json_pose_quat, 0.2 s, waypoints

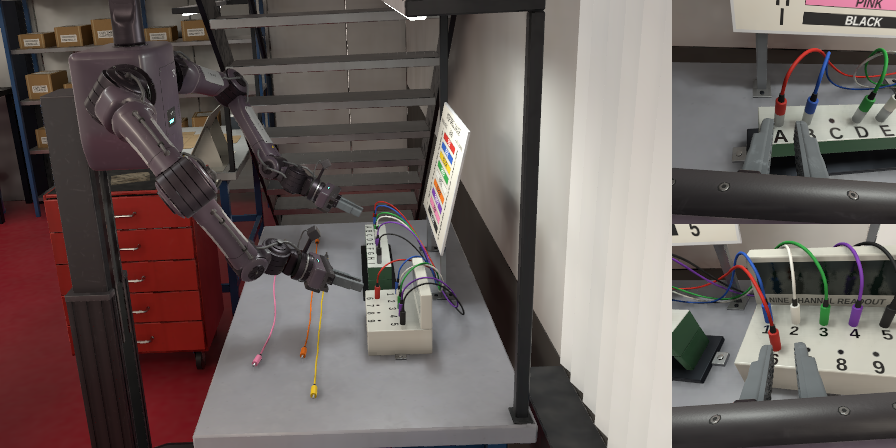R 556 -168 958, 89 16 -43, 17 -98 -1, 19. L 572 306 985, 88 -16 -45, -17 -99 2, 19. Base. Camera 549 -1727 1630, -2 95 -32, 100 1 -5
{"right": {"position": [0.556, -0.168, 0.958], "rotation": [0.049, -0.842, -0.071, -0.532], "gripper": 0.019}, "left": {"position": [0.572, 0.306, 0.985], "rotation": [0.052, 0.850, -0.069, 0.520], "gripper": 0.019}, "base": [0.000, 0.000, 0.000]}

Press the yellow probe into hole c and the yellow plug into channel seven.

{"right": {"position": [0.530, -0.198, 0.973], "rotation": [0.045, -0.888, -0.089, -0.448]}, "left": {"position": [0.544, 0.298, 0.996], "rotation": [0.050, 0.895, -0.084, 0.435]}}
